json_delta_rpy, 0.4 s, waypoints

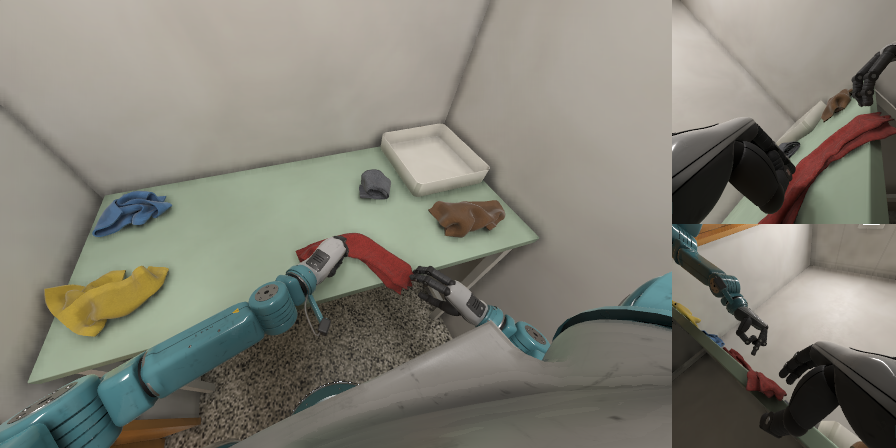R 284 -306 804, 75 40 -52, 46 24 85, 55, tips 15 12 124, 21 82 125, 4 82 125. L 410 -159 851, 34 -52 -79, -43 65 -62, 0, tips 21 -44 80, 17 -48 124, 6 -44 75. Base. Head -22 52. Camera 137 -28 1357, 57 -23 -79, -38 -93 0

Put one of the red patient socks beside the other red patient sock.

{"right": {"position": {"x": 14.6, "y": 12.0, "z": 0.8}, "rotation": {"roll": 3.2, "pitch": -5.7, "yaw": -3.7}, "grip": 0.58, "thumb": {"thumb_x": 0.1, "thumb_y": -0.3, "thumb_z": 0.0}, "index": {"index_x": 0.0, "index_y": 0.2, "index_z": 0.0}, "middle": {"middle_x": 0.0, "middle_y": 0.1, "middle_z": 0.0}}, "left": {"position": {"x": -0.1, "y": -0.3, "z": 0.2}, "rotation": {"roll": 0.4, "pitch": 0.1, "yaw": 0.2}, "thumb": {"thumb_x": 0.0, "thumb_y": -0.1, "thumb_z": -0.2}, "index": {"index_x": -0.1, "index_y": 0.0, "index_z": 0.4}, "middle": {"middle_x": -0.7, "middle_y": -0.1, "middle_z": 0.8}}, "base": {"forward": 0.6, "left": -0.3, "turn_left": 0.0}, "head": {"pan": 0.2, "tilt": 0.0}}
